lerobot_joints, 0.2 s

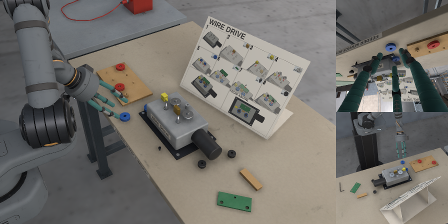R joints 2 -75 39 133 -98 44 126, 476 223 68, 61 -11 -79, -23 92 -31, 57. Torso joints 800. Base. Camera 161 -584 877, 39 60 -70, 84 -54 2
{"j1.pos": 2.2, "j2.pos": -75.3, "j3.pos": 39.4, "j4.pos": 133.3, "j5.pos": -98.3, "j6.pos": 44.2, "j7.pos": 126.3, "grip.pos": 45, "t1.pos": 800.1, "forward.pos": 0.0, "left.pos": 0.0, "turn_left.pos": 0.0}

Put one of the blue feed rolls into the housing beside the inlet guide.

{"j1.pos": 2.3, "j2.pos": -75.2, "j3.pos": 39.3, "j4.pos": 133.3, "j5.pos": -98.3, "j6.pos": 43.8, "j7.pos": 126.2, "grip.pos": 45, "t1.pos": 800.0, "forward.pos": 0.0, "left.pos": -0.2, "turn_left.pos": 0.0}
